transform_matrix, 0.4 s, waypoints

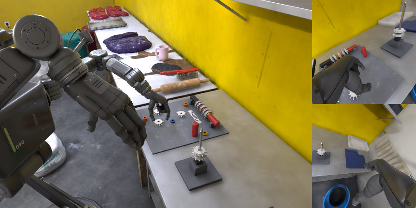R 550 -131 424, 0 0 -100, 100 0 0, 96, tips 15 -12 123, 21 106 124, 4 106 125, -13 107 122, -28 104 102. L 495 352 93, 15 -35 -92, -95 -32 -3, 31, tips 15 -15 124, 15 -79 125, 6 -43 74, -10 -40 66, -22 -39 59. Base. Camera 750 -445 731, -27 79 -55, 95 30 -4
right matrix: 0.000 1.000 -0.001 0.550 1.000 0.000 0.002 -0.131 0.002 -0.001 -1.000 0.424; gripper: 0.096; thumb: 0.015 -0.012 0.123; index: 0.021 0.106 0.124; middle: 0.004 0.106 0.125; ring: -0.013 0.107 0.122; little: -0.028 0.104 0.102
left matrix: 0.287 -0.947 0.147 0.495 -0.880 -0.321 -0.351 0.352 0.379 -0.028 -0.925 0.093; gripper: 0.031; thumb: 0.015 -0.015 0.124; index: 0.015 -0.079 0.125; middle: 0.006 -0.043 0.074; ring: -0.010 -0.040 0.066; little: -0.022 -0.039 0.059
base: 0.000 0.000 0.000

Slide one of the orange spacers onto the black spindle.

right matrix: 0.001 1.000 -0.001 0.550 1.000 -0.001 0.002 -0.131 0.002 -0.001 -1.000 0.424
left matrix: 0.276 -0.952 0.134 0.386 -0.885 -0.306 -0.351 0.438 0.375 -0.022 -0.927 0.062; gripper: 0.030; index: 0.015 -0.078 0.125; little: -0.021 -0.039 0.059
